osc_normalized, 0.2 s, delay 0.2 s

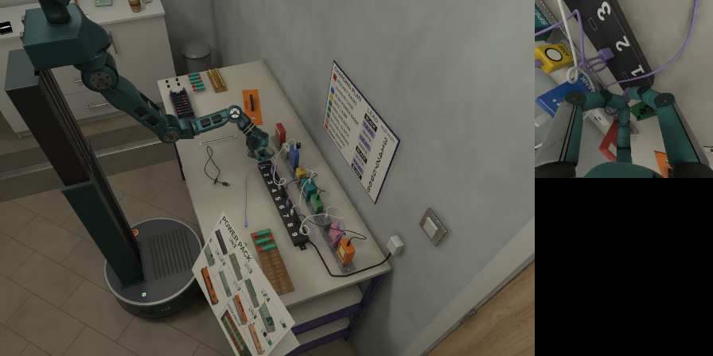R 615 -76 73, 34 -12 -93, -41 87 -27, 5, tips 0 -7 136, 13 8 153, -9 5 137. Base. Camera 221 -1145 1298, 22 60 -77, 94 -34 1

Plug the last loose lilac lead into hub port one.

[0.000, -0.032, -0.009, 0.000, 0.000, 0.000, 1.00, 0.000, 0.000, 0.000, 0.000, 0.000, 0.000, 0.000, 0.000, 0.000, 0.000, 0.000, 0.000]
